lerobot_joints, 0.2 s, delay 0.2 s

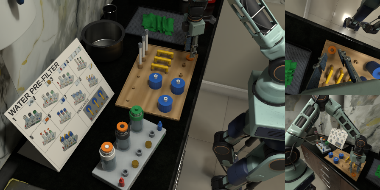R joints 7 40 -46 114 41 43 73, 350 -307 64, 0 -1 -100, -48 88 -1, 45. Torso joints 405. Base. Camera 370 883 1082, 11 -65 -75, -98 -17 0
{"j1.pos": 7.0, "j2.pos": 40.0, "j3.pos": -45.7, "j4.pos": 114.3, "j5.pos": 41.5, "j6.pos": 43.2, "j7.pos": 73.4, "grip.pos": 33, "t1.pos": 405.1, "forward.pos": 0.0, "left.pos": 0.0, "turn_left.pos": 0.0}

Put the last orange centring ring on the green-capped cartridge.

{"j1.pos": 9.5, "j2.pos": 42.4, "j3.pos": -42.5, "j4.pos": 114.4, "j5.pos": 44.3, "j6.pos": 40.2, "j7.pos": 70.5, "grip.pos": 33, "t1.pos": 405.1, "forward.pos": 0.0, "left.pos": 0.0, "turn_left.pos": 0.0}
